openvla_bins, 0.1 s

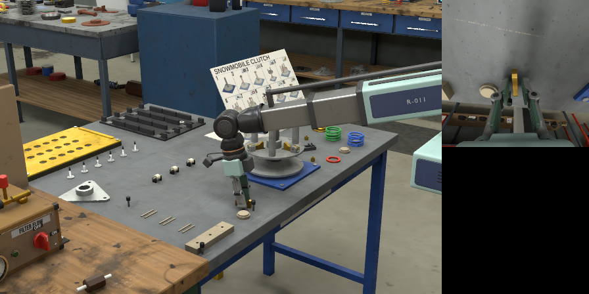R 66 151 1742, 20 94 27, 45 -33 83, 23. Base. Camera 795, -2 -93 -36

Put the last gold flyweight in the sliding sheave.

129 128 127 128 128 128 62 128 128 128
